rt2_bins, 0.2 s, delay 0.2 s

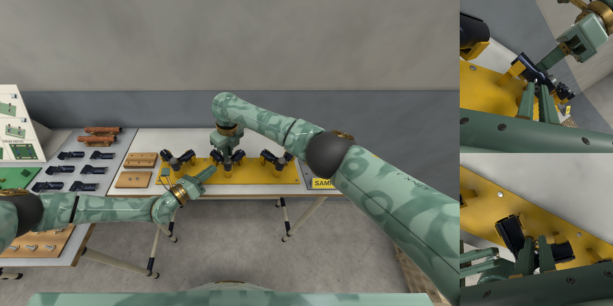R 539 9 86, 0 0 -100, 65 -76 0, 9. L 477 64 75, 71 -70 0, -57 -57 59, 9. Base. Head 0 50. Camera 122 0 587, 64 0 -77, 0 -100 0

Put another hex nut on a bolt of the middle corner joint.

0 128 129 128 128 128 128 255 128 128 128 128 128 128 255 128 128 128 128 128
